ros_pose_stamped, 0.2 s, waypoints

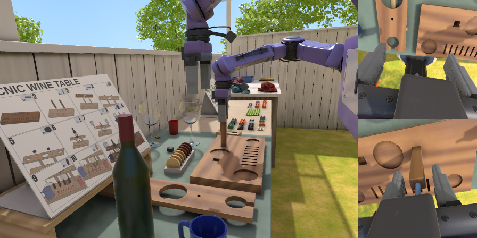R 517 -219 917, 0 1 -100, 8 -100 -1, 46. L 502 92 1080, 0 0 -100, 0 -100 0, 94. Base. Camera 264 723 1153, 43 -87 -24, -90 -43 -5
right_pose: {position: {x: 0.5168, y: -0.2188, z: 0.9168}, orientation: {x: -0.999, y: -0.041, z: -0.002, w: 0.004}}
right_gripper: {position: 0.0461}
left_pose: {position: {x: 0.5017, y: 0.0922, z: 1.0802}, orientation: {x: 1.000, y: 0.000, z: 0.000, w: 0.000}}
left_gripper: {position: 0.0940}
base: {forward: 0.0000, left: 0.0000, turn_left: 0.000}

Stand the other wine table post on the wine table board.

right_pose: {position: {x: 0.5169, y: -0.2193, z: 0.9448}, orientation: {x: -0.999, y: -0.041, z: -0.003, w: 0.005}}
left_pose: {position: {x: 0.5015, y: 0.0923, z: 1.0804}, orientation: {x: 1.000, y: 0.000, z: 0.000, w: 0.000}}
